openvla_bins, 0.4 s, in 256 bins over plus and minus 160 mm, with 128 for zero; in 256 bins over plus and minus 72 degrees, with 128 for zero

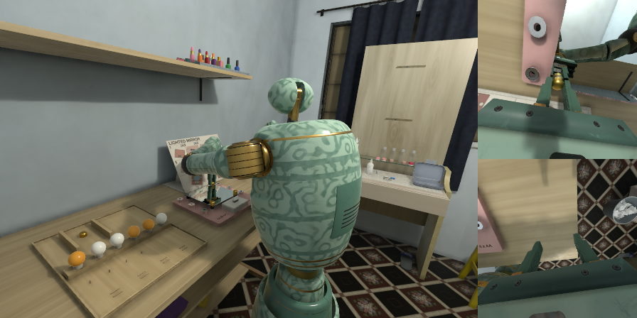R 177 27 1316, -5 96 26, 47 -21 86, 62. L -147 127 1219, -4 97 26, -59 18 -79, 21. Base. Camera 500, 5 -97 -26

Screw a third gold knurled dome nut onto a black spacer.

128 128 128 128 128 128 143 129 128 129 124 205 149 34 128 128 128
